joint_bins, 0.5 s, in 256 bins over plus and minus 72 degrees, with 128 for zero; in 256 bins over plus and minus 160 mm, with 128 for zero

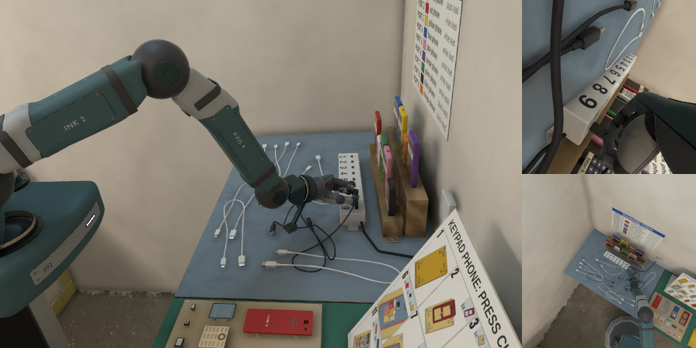R joints -36 65 90 -50 -81, 667 396 65, 95 -5 -30, 4 100 -4, 0, tips 17 39 105, 19 52 108, 7 44 68. Torso joints 683. Base. Camera 619 -487 606, -19 87 -46, 98 15 -11

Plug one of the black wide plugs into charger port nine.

128 124 130 130 128 1 125 111 137 124 147 138 128 128 132 128 128 128 128
